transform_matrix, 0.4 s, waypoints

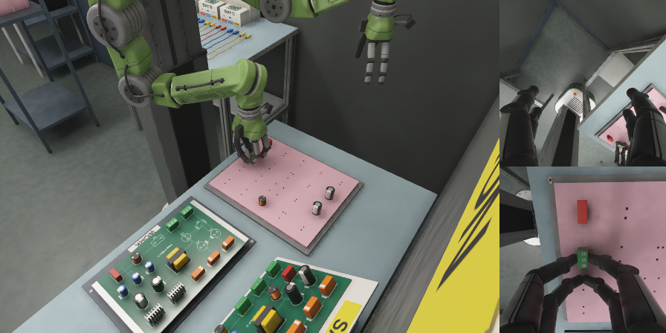R 341 -74 19, 0 0 -100, 100 6 0, 10, tips 18 -13 146, 18 13 146, -18 6 146, -18 -5 146. L 473 295 191, 0 0 -100, 64 -77 0, 126, tips 18 74 147, 18 -74 147, -18 -74 147, -18 74 147. Base. Camera 829 -576 682, -49 50 -71, 73 68 -3
right matrix: -0.062 0.998 0.000 0.341 0.998 0.062 -0.003 -0.074 -0.003 0.000 -1.000 0.019; gripper: 0.010; thumb: 0.018 -0.013 0.146; index: 0.018 0.013 0.146; middle: -0.018 0.006 0.146; ring: -0.018 -0.005 0.146
left matrix: 0.766 0.643 0.001 0.473 0.643 -0.766 -0.002 0.295 0.000 0.002 -1.000 0.191; gripper: 0.126; thumb: 0.018 0.074 0.147; index: 0.018 -0.074 0.147; middle: -0.018 -0.074 0.147; ring: -0.018 0.074 0.147
base: 0.000 0.000 0.000

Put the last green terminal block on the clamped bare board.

right matrix: -0.062 0.998 0.000 0.341 0.998 0.062 -0.003 -0.075 -0.003 0.000 -1.000 0.033; gripper: 0.000; thumb: 0.018 0.017 0.127; index: 0.018 -0.028 0.117; middle: -0.018 -0.036 0.113; ring: -0.018 0.036 0.113
left matrix: 0.766 0.643 0.001 0.473 0.643 -0.766 -0.002 0.295 -0.001 0.002 -1.000 0.191
